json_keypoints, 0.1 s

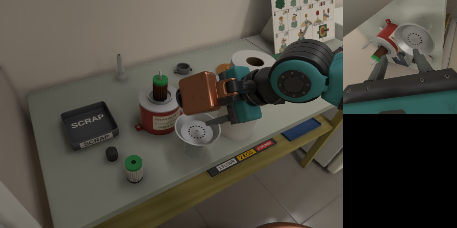R 369 358 161, 43 49 -75, -80 -17 -57, 61. Camera -35 499 541, 71 -9 -70, -9 -100 5
{"arm": {"points": [317.1, 299.3, 251.1, 401.6, 365.0, 183.6, 336.9, 351.5, 137.5]}}

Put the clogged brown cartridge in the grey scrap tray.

{"arm": {"points": [342.7, 319.1, 265.0, 433.3, 374.7, 196.4, 362.5, 387.1, 160.0]}}
